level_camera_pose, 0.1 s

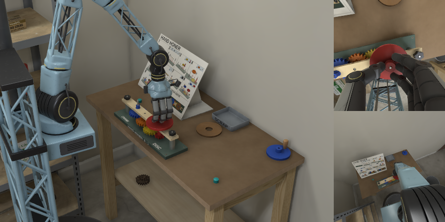R -37 1186 1866, 2 100 -8, 34 -9 -94, 25, tips 0 -22 175, 30 14 176, 0 26 179, -30 13 176. Base. Camera 1321, 0 53 85, 100 0 0
R491797716502600492534491406025t500500500i500500500m500500500r500500500 B500500500

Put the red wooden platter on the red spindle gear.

R490797716502600491534491406011t500509498m500482495r500501500
